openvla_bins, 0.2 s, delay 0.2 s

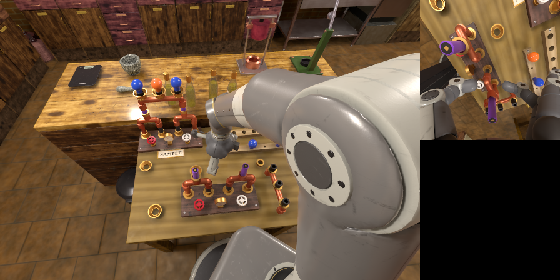R 33 80 746, -1 57 82, 36 -77 53, 48, tips 0 -36 157, 30 122 160, 0 35 160, -30 125 157. Base. Head 32 55. Camera 922, 0 -57 -82

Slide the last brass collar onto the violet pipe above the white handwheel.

157 126 151 129 144 153 81 128 128 128 128 128 128 128 128 128 128 128 128 128 128 128 128 128
